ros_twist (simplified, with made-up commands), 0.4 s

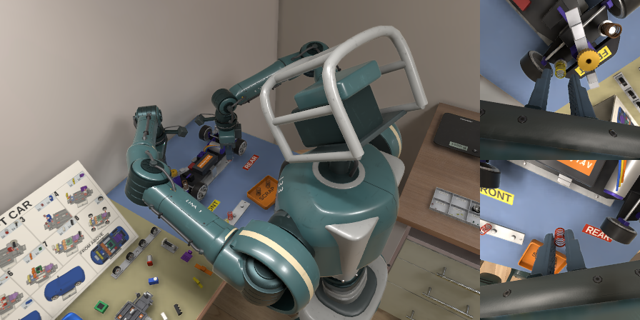R 445 -147 129, -1 0 -100, 63 -77 0, 15. L 583 26 126, 1 0 -100, -63 77 -1, 26. Base. Camera -125 494 938, 45 -55 -70, -80 -60 -4

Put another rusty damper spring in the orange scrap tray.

right_twist: {linear: {x: 0.180, y: -0.130, z: 0.054}, angular: {x: 0.00, y: 0.00, z: 0.00}}
right_gripper: {position: 0.000}
left_twist: {linear: {x: -0.089, y: -0.006, z: 0.071}, angular: {x: 0.00, y: 0.00, z: 0.00}}
left_gripper: {position: 0.026}
cmd_vel: {linear: {x: 0.000, y: 0.000}, angular: {z: 0.000}}
